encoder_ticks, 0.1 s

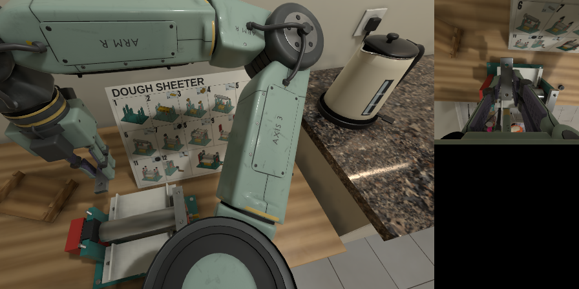R joints 22 114 -59 127 -53 98 97, 416 242 1018, 1 -1 -100, 30 -95 1, 21. Torso joints 617. Base. Head 2 52. Camera 231 2 1340, 62 2 -79, 3 -100 0
2294,3344,1372,3498,1444,3160,3155,21,617,0,0,2048,2066,2639

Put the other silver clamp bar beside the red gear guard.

2222,3352,1410,3518,1483,3163,3273,13,617,0,0,2048,2065,2639
